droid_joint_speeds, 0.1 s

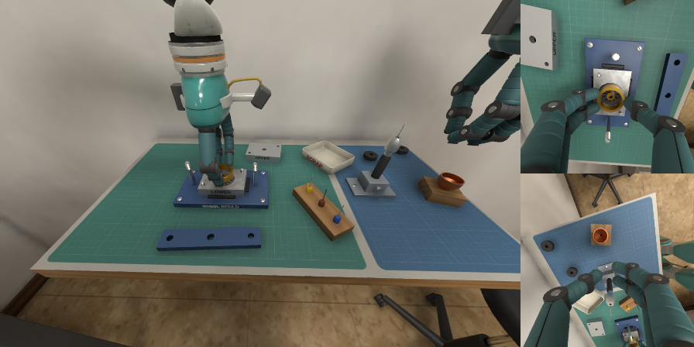R joints 66 74 -53 113 88 -90 -112, 417 -282 133, -1 1 -100, -97 26 1, 13, tips 0 -16 145, 12 14 146, -12 15 147. L joints 101 41 -101 101 -88 62 -102, 435 69 53, 2 0 -100, -100 1 -2, 32, tips 0 31 145, 12 -19 146, -12 -17 147. Torso joints 478. Base. Head 0 40. Camera 193 0 240, 76 0 -64, 0 -100 0

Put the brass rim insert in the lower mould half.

[-0.01, 0.01, 0.00, 0.00, 0.00, 0.01, -0.01, 0.89, 0.000, 0.000, 0.000, 0.000, 0.000, 0.000, 0.000, 0.000, 0.000, 0.13, -0.24, -0.12, -0.08, -0.09, 0.22, 0.22, 0.86, 0.000, 0.000, 0.000, 0.000, 0.000, 0.000, 0.000, 0.000, 0.000, 0.000, 0.000, 0.000, 0.00, 0.00, 0.00]
